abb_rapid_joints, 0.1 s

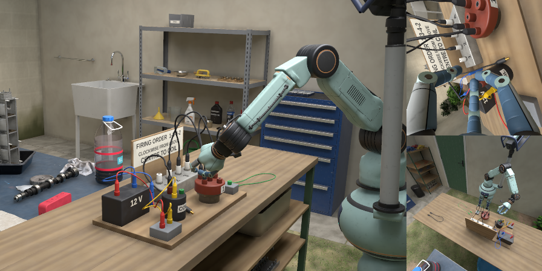R joints -50 40 93 -70 59 -21, 513 328 1030, 69 -38 -62, -20 73 -66, 20, tips 0 -34 147, 9 5 147, -8 5 147. Torso joints 311. Base. Camera -187 1554 1491, 48 -85 -24, -87 -50 3
MoveAbsJ [-50.5,39.5,93.1,-70.4,59.4,-20.9], vmax, fine, tool0;
g_MoveTo 19.7;
Set_thumb [0.0,-34.1,146.6];
Set_index [8.8,4.9,146.7];
Set_middle [-8.2,4.7,146.5];
Set_torso [310.7];
Set_base [0.0,0.0,0.0];

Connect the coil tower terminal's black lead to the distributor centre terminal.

MoveAbsJ [-49.1,38.1,93.7,-67.0,56.1,-12.0], vmax, fine, tool0;
g_MoveTo 19.5;
Set_thumb [0.0,-34.2,146.6];
Set_index [8.7,5.0,146.7];
Set_middle [-8.2,4.9,146.8];
Set_base [0.0,0.1,0.0];
